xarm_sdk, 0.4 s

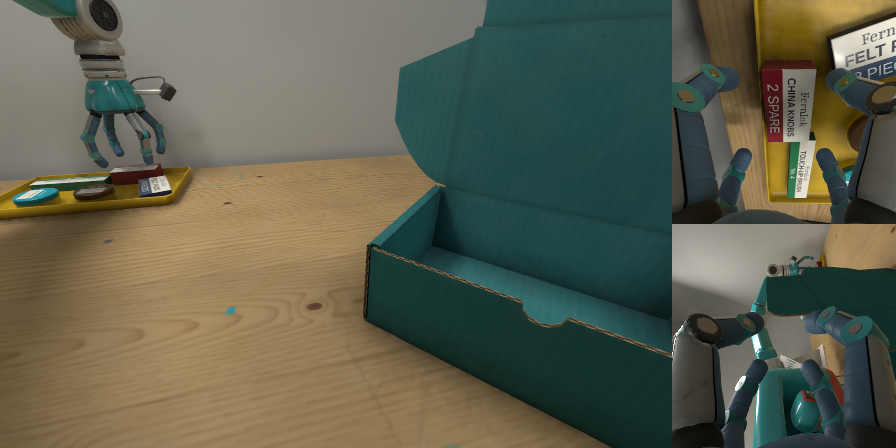R 475 -173 289, 4 99 -10, -74 -4 -67, 46, tips 0 -30 123, 29 0 124, 0 30 123, -29 0 123. L 410 661 54, 0 0 -100, 2 -100 0, 86, tips 0 49 123, 51 0 123, 0 -50 123, -50 0 123. Base. Head 32 29. Camera 155 48 200, 74 47 -48, 53 -85 0
right.set_servo_cartesian([475.1, -172.5, 289.4, -98.7, 46.9, -8.9])
right.set_gripper_position(308)
right.move_thumb(0.0, -29.5, 122.8)
right.move_index(29.0, 0.0, 123.6)
right.move_middle(0.0, 29.6, 122.9)
right.move_ring(-29.1, 0.0, 123.0)
left.set_servo_cartesian([410.3, 661.4, 54.5, -180.0, 0.0, 1.2])
left.set_gripper_position(582)
left.move_thumb(0.0, 49.2, 123.0)
left.move_index(50.7, 0.0, 123.0)
left.move_middle(0.0, -50.5, 123.0)
left.move_ring(-50.5, 0.0, 123.1)
base.move(0.0, 0.0, 0.0)
head.move(32.2, 28.5)

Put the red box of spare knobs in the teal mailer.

right.set_servo_cartesian([474.9, -172.4, 289.5, -98.7, 46.9, -8.9])
right.set_gripper_position(310)
right.move_thumb(0.0, -29.4, 122.8)
right.move_index(28.9, 0.0, 123.6)
right.move_middle(0.0, 29.5, 123.0)
right.move_ring(-29.4, 0.0, 123.1)
left.set_servo_cartesian([405.9, 661.1, 37.4, -180.0, 0.1, 1.8])
left.set_gripper_position(505)
left.move_thumb(0.0, 44.7, 122.9)
left.move_index(42.7, 0.0, 123.0)
left.move_middle(0.0, -42.5, 123.0)
left.move_ring(-42.5, 0.0, 123.1)
base.move(0.1, 0.0, 0.0)
